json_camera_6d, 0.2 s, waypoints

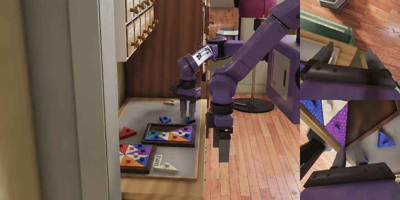R 153 64 1754, 1 95 31, -82 -17 54, 28. L 211 151 1293, 2 95 31, 2 31 -95, 94. Base. Camera 666, -2 -95 -31
{"right": {"position": [0.153, 0.064, 1.754], "rotation": [-0.569, 0.265, -0.779, -0.822, -0.167, 0.544], "gripper": 0.028}, "left": {"position": [0.211, 0.151, 1.293], "rotation": [1.000, -0.021, 0.012, 0.017, 0.307, -0.952], "gripper": 0.094}, "base": [0.000, 0.000, 0.000]}

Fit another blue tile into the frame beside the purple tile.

{"right": {"position": [0.165, 0.048, 1.811], "rotation": [-0.767, 0.212, -0.605, -0.641, -0.230, 0.732], "gripper": 0.028}, "left": {"position": [0.211, 0.150, 1.294], "rotation": [1.000, -0.020, 0.012, 0.017, 0.306, -0.952], "gripper": 0.094}, "base": [0.000, 0.000, 0.000]}
